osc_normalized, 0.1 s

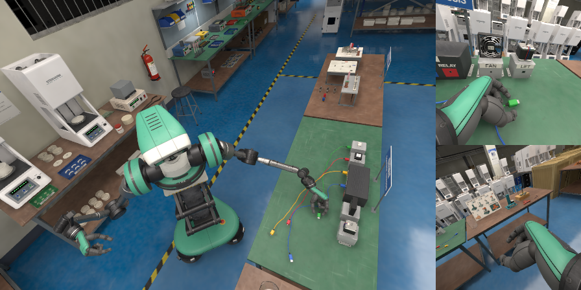R 360 -381 285, 8 79 -61, 100 -9 1, 18, tips 15 24 124, 15 70 125, 6 43 74, -10 40 66, -21 39 60. L 498 627 18, 54 -46 -71, -65 -76 0, 18, tips 15 -24 124, 15 -70 125, 6 -43 74, -10 -40 66, -21 -39 60. Base. Camera 945 101 1170, -72 13 -68, 33 93 -18

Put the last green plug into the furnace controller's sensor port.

[0.000, 0.000, 0.000, 0.000, 0.000, 0.000, 0.63, 0.000, 0.000, 0.000, 0.000, 0.000, 0.000, 0.000, 0.000, 0.000, 0.000, 0.000, 0.000, 0.000, 0.000, 0.000, -0.003, 0.000, -0.012, 0.000, 0.000, 0.000, 0.62, 0.000, 0.000, 0.000, 0.000, 0.000, 0.000, 0.000, 0.000, 0.000, 0.000, 0.000, 0.000, 0.000, 0.000, 0.000, 0.000, 0.000, 0.000]
